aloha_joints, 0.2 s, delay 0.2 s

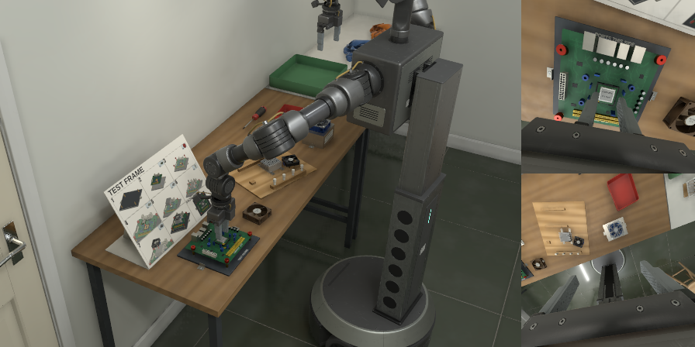R joints 154 11 -121 121 -42 45 -158, 377 -89 489, 0 0 -100, 0 -100 0, 110. L joints 70 86 -108 86 -52 1 -80, 309 665 64, 1 0 -100, 15 -99 0, 33. Torso joints 856. Base. Camera -739 1876 1400, 49 -67 -56, -80 -59 1
[1.226, 1.493, -1.883, 1.509, -0.907, 0.014, -1.393, 0.30, 2.686, 0.199, -2.118, 2.119, -0.729, 0.792, -2.751, 1.00, 0.856, 0.000, 0.000, 0.000]

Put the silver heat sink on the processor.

[1.334, 1.448, -1.882, 1.786, -1.033, -0.143, -0.896, 0.66, 2.686, 0.198, -2.119, 2.115, -0.730, 0.795, -2.755, 1.00, 0.855, 0.000, 0.000, 0.000]
